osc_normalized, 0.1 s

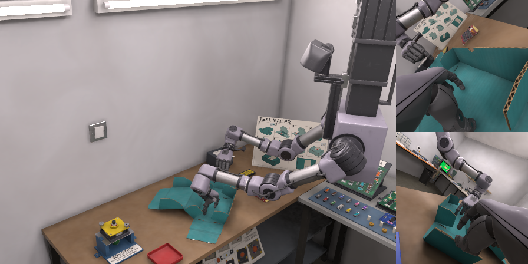R 567 -199 85, 1 40 -92, 2 92 40, 2, tips 16 36 123, 22 64 125, 5 43 74, -11 40 66, -27 37 59. L 592 28 18, 13 -6 -99, 32 95 -2, 42, tips 16 -7 124, 24 -85 125, 5 -44 66, -12 -41 59, -28 -39 53. Base. Camera 227 1564 1119, 25 -88 -40, -96 -28 2

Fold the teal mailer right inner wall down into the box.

[0.000, -0.065, 0.001, 0.000, 0.000, 0.000, 0.99, -0.003, -0.008, 0.003, 0.000, 0.000, 0.000, 0.000, 0.000, 0.000, 0.000, 0.000, 0.000, 0.000, 0.000, 0.000, 0.000, 0.000, 0.000, 0.000, 0.000, 0.000, 0.44, 0.000, 0.011, -0.001, 0.000, -0.008, 0.000, 0.000, 0.000, 0.007, 0.000, 0.000, 0.000, -0.001, 0.008, 0.012, 0.000, 0.000, 0.000]
